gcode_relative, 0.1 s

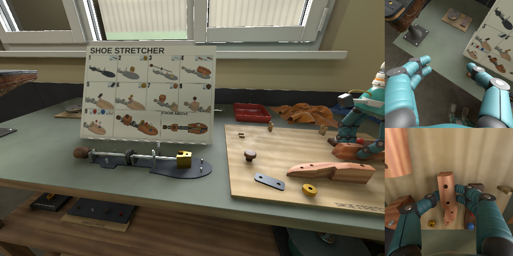R 453 -453 38, -1 1 -100, 97 -24 -1, 24, tips 0 -22 145, 12 17 146, -12 21 146. L 507 349 259, 60 16 -79, 26 -97 0, 69, tips 0 44 145, 12 -43 147, -12 -43 147. Base. Head -7 28. Camera 197 -11 252, 88 -11 -46, -12 -99 0

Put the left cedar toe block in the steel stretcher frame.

T1 G91 G1 X-0.1 Y-0.1 Z3.5 A0.0 B0.0 C0.0 S9.1
T2 G91 G1 X0.0 Y0.0 Z0.0 A0.0 B0.0 C0.0 S69.7
